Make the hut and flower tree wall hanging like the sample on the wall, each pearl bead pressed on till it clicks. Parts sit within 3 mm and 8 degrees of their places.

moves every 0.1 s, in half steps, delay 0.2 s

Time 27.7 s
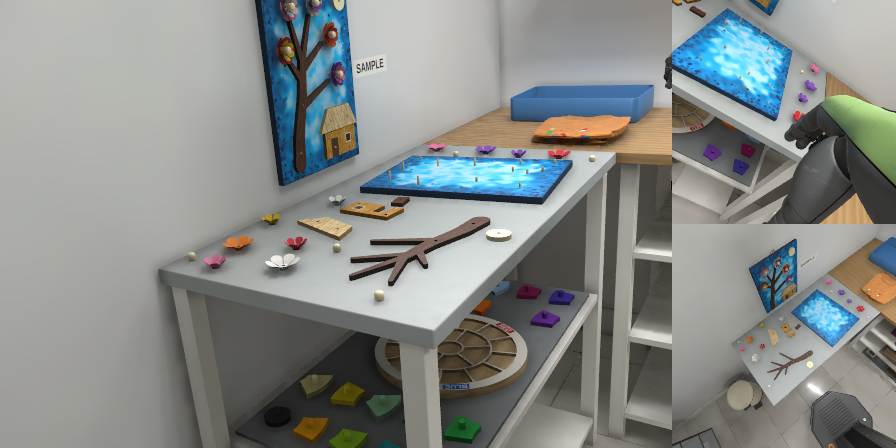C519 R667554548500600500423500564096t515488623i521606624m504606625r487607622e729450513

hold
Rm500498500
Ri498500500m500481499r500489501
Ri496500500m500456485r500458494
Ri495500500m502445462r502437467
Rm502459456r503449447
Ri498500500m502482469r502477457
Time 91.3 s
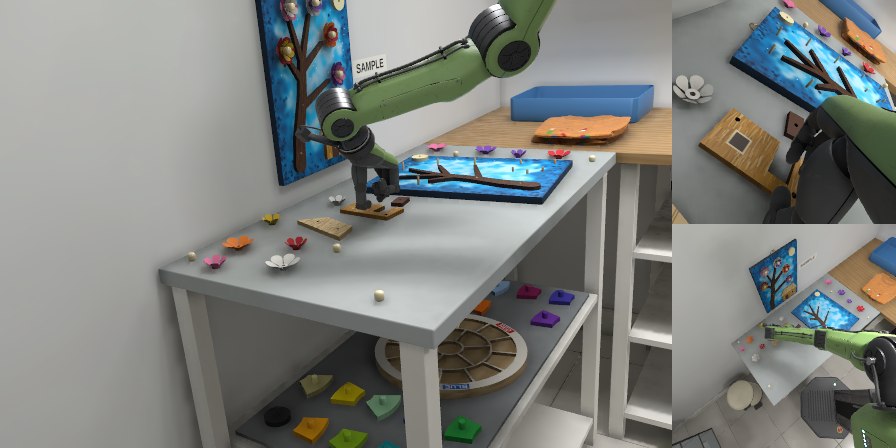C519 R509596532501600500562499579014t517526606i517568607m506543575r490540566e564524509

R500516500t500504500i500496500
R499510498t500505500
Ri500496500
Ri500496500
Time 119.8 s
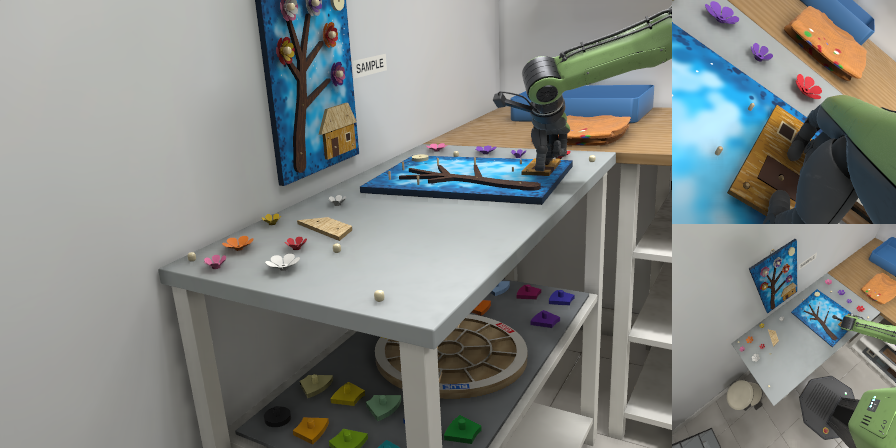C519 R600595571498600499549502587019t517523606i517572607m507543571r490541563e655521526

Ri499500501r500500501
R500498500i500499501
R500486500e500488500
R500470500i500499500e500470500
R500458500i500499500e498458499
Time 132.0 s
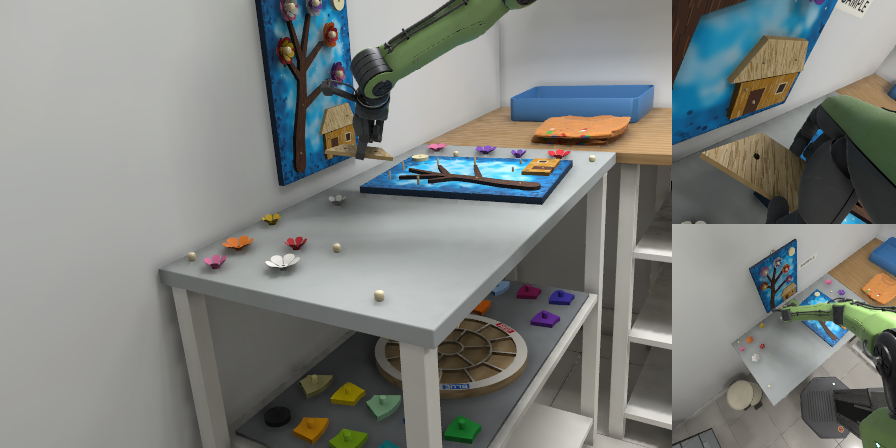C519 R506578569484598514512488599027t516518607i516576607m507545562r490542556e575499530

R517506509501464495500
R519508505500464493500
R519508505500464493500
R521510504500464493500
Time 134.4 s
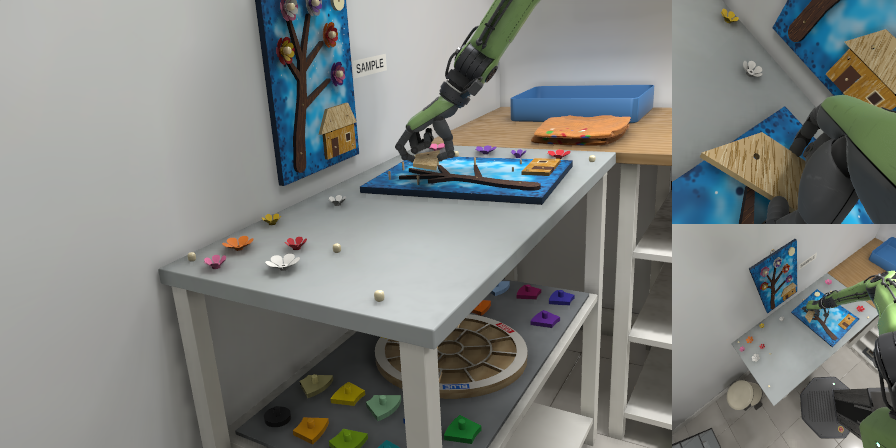C519 R539586574499600500402499519027t516518607i516576607m507545562r490542556e599480547

B500500499
B500500491
B500500474
B500500456
R504500502 B500500442
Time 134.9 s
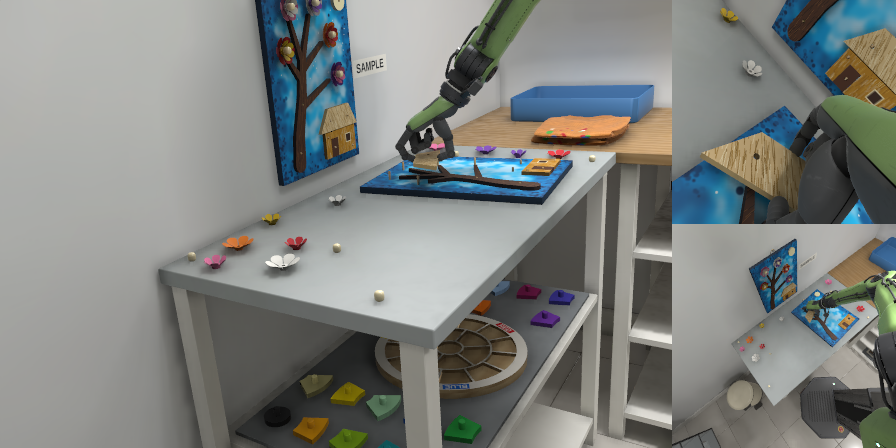C519 R540586574499600500402499520027t516518607i516576607m507545562r490542556e600480547

B500500435
R503500500 B500500434
B500500439
B500500450
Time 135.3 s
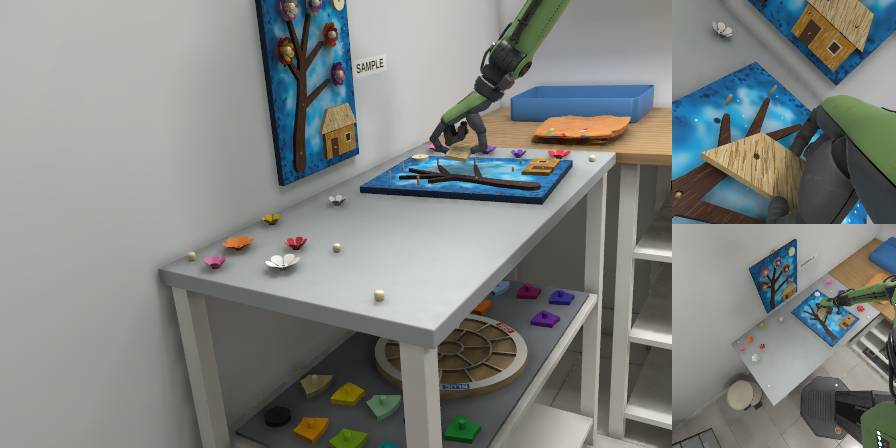C519 R563586585500600500406500535027t516518607i516576607m507545562r490542556e617480549

B500500465
B500500484
R496500499
R494498498
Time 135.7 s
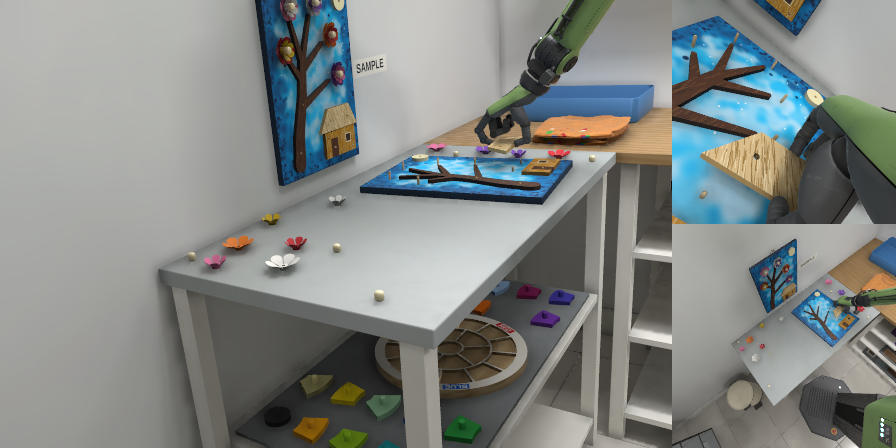C519 R586586593499600500413499549027t516518607i516576607m507545562r490542556e634480548

hold
hold
R503500500
hold
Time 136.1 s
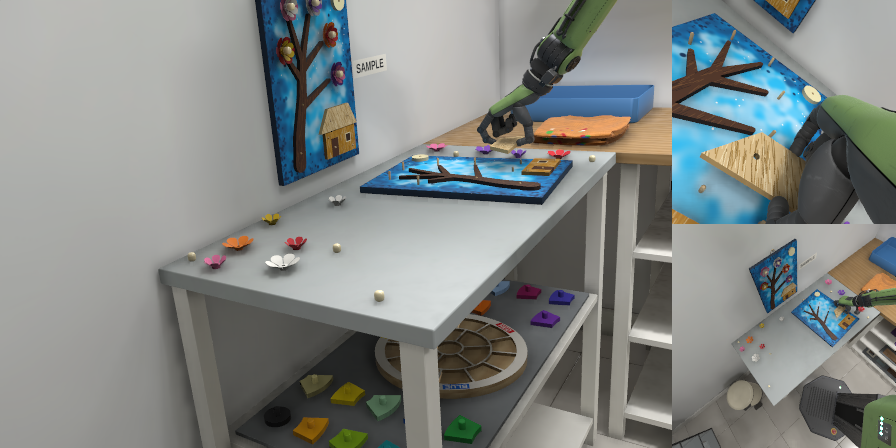C519 R586586593499600500413499549027t516518607i516576608m507545562r490542556e634480548

hold
hold
R506506481498500499500
R513514464494500498500
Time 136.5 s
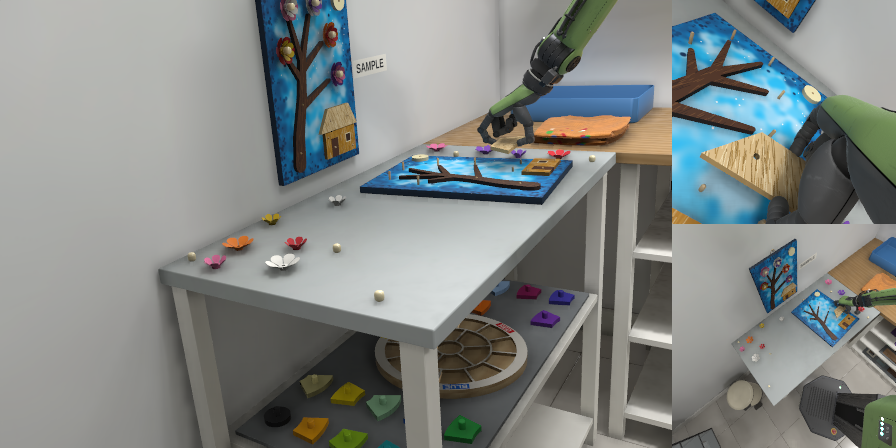C519 R586586593499600500413499549027t516518607i516576608m507545562r490542556e634480548

R517524459
R513528466
R507526480502500501500
R502518494
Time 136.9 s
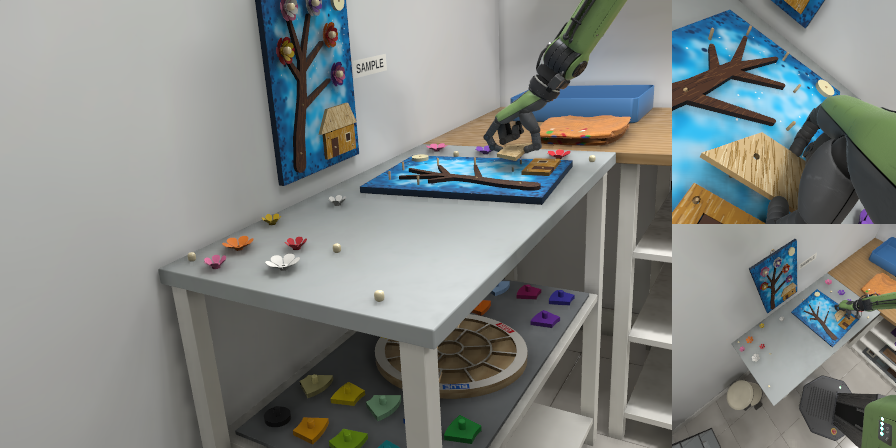C519 R589590586500600498413502549027t516518607i516576607m507545562r490542556e637481547

R498510499
hold
hold
hold
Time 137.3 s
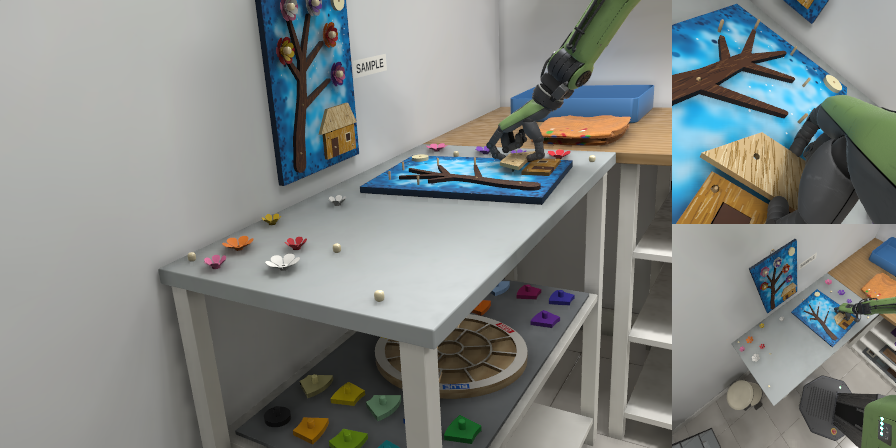C519 R589594584500600499413500550027t516518607i516576607m507545562r490542556e637485543

hold
hold
hold
R498498499500500500500
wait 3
R502500501
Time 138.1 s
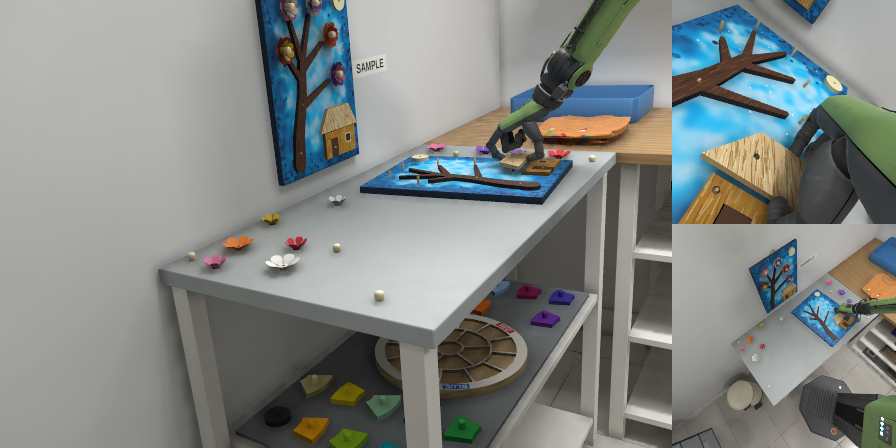C519 R589593584500600499413501549027t516518607i516576607m507545562r490542556e637485543

hold
R502500501
hold
hold
hold
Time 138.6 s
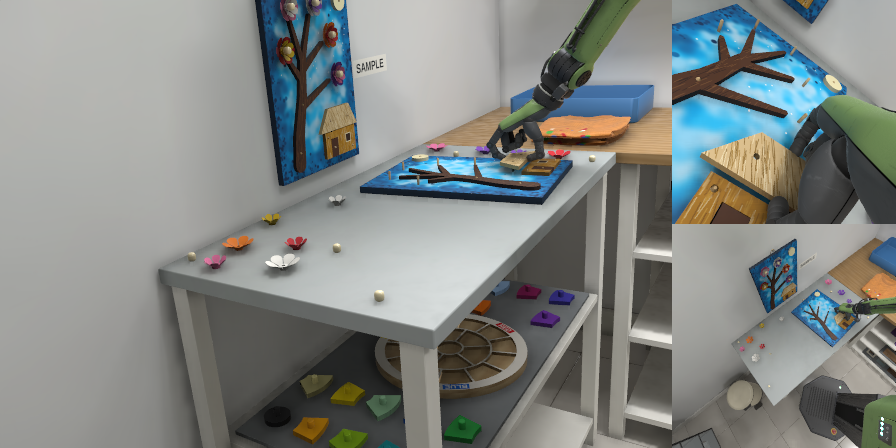C519 R589593585500600499413500550027t516518607i516576608m507545562r490542556e637485543

hold
R500502500
R500504500
R500506497e502506501
R500506500e502506501
R500506500e500506503
